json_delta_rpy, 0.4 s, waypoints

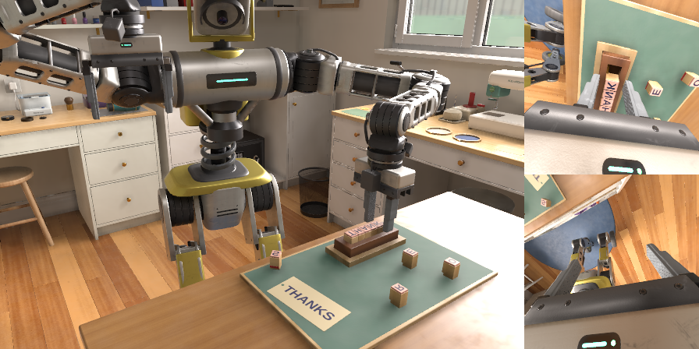R 289 -234 1162, 0 0 -100, 0 -100 0, 110. L 417 205 922, 0 0 -100, 98 20 0, 40. Base. Camera 1034 -283 1314, -87 33 -36, 36 93 -1

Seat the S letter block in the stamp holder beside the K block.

{"right": {"position": {"x": 0.0, "y": 0.0, "z": -0.1}}, "left": {"position": {"x": -0.2, "y": -47.2, "z": 20.9}, "rotation": {"roll": 0.0, "pitch": 0.0, "yaw": -10.0}}}
